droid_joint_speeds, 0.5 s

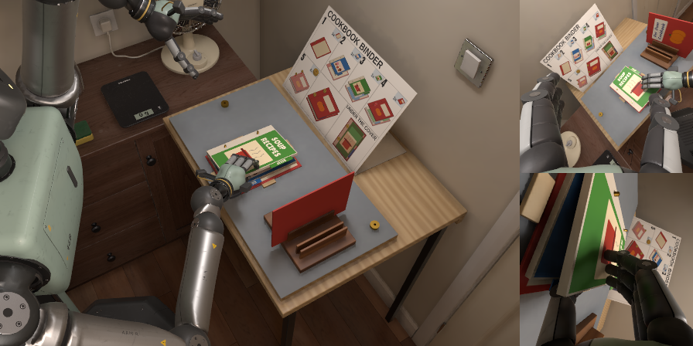R joints 49 4 -87 91 -7 -38 49, 487 309 71, 45 76 -46, 10 47 88, 5, tips 0 -17 146, 23 5 145, 0 5 145, -23 4 145. L joints 160 -12 94 144 74 13 -164, 392 433 401, 75 -1 -66, -35 -85 -38, 126, tips 0 76 145, 23 -74 147, 0 -74 147, -23 -74 147. Torso joints 752. Base. Camera 461 -538 1195, 4 59 -81, 100 -7 0

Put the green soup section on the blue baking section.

[0.03, 0.06, 0.15, 0.07, -0.36, -0.12, 0.13, 0.93, 0.000, -0.037, 0.012, 0.000, 0.019, 0.004, 0.000, 0.012, 0.001, 0.000, 0.018, 0.005, 0.00, -0.01, 0.00, 0.01, 0.00, 0.00, 0.00, 0.00, 0.000, 0.000, 0.000, 0.000, 0.000, 0.000, 0.000, 0.000, 0.000, 0.000, 0.000, 0.000, 0.000, 0.000, 0.000, 0.000]
